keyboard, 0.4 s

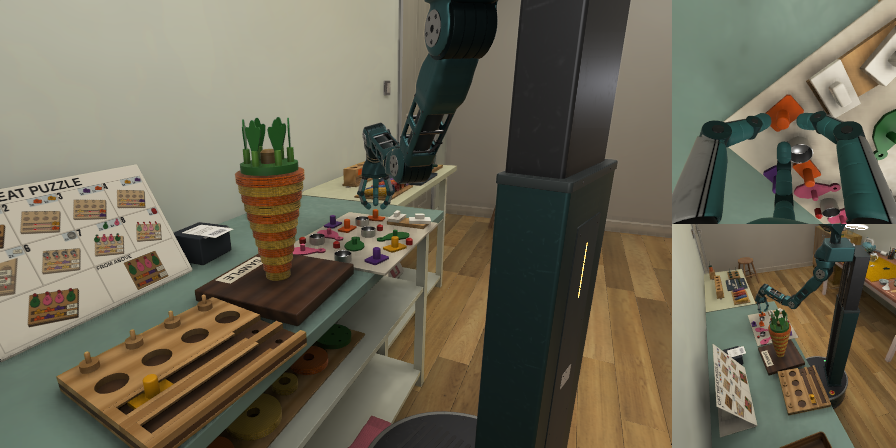R 121 362 1343, 0 100 0, -10 0 -100, 36, tips 0 -26 153, 23 13 153, -23 13 152. Base. Camera 1185, -1 30 95, 100 3 0

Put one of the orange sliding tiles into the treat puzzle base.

> a2 f20 w1 x17 thumb 0 7 0 index -6 -3 0 middle 5 -3 0
